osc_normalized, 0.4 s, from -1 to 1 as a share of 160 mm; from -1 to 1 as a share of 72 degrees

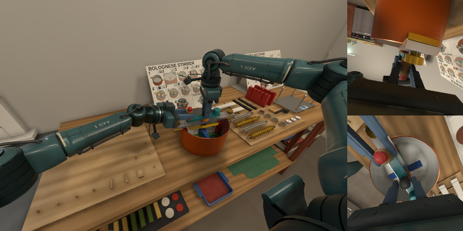R 479 -349 157, -1 -1 -100, 93 -38 0, 36. L 486 -269 164, -1 -97 -25, 100 -1 0, 24. Base. Head -24 36. Camera 109 -36 477, 74 -33 -59, -41 -91 0

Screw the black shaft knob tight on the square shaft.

[-0.004, -0.001, -0.001, 0.012, 0.005, 0.681, 0.35, 0.000, 0.000, 0.000, 0.000, 0.000, 0.000, 0.64, 0.000, 0.000, 0.000, 0.000, 0.000]
